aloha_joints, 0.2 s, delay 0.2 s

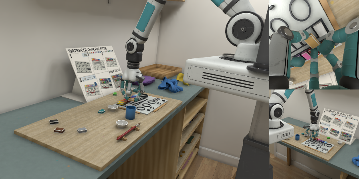R joints -6 41 115 0 24 -8, 524 47 61, 1 0 -100, 97 24 1, 24, tips 0 -31 146, 26 -8 108, 9 11 146, -8 12 146, -26 -8 109. Torso joints 778. Base. Camera -186 875 406, 62 -74 -27, -75 -65 9
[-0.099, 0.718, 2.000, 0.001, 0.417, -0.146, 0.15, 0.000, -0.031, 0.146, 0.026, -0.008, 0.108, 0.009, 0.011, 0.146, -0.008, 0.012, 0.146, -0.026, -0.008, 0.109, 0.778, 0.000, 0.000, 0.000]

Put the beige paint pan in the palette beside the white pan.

[-0.096, 0.733, 2.001, 0.003, 0.407, -0.126, 0.06, 0.000, -0.023, 0.143, 0.025, -0.008, 0.108, 0.006, 0.006, 0.144, -0.006, 0.006, 0.144, -0.026, -0.008, 0.108, 0.779, 0.000, 0.000, 0.000]
